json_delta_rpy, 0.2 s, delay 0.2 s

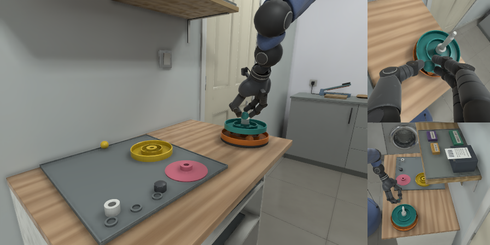R 651 -272 988, 51 -33 -80, -37 -92 15, 19, tips 0 -22 175, 15 16 176, -15 23 178. Base. Camera 149 389 1167, 78 -57 -27, -59 -81 0

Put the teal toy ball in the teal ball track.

{"arm": {"position": {"x": -0.4, "y": -5.9, "z": -20.0}, "grip": 0.03}}
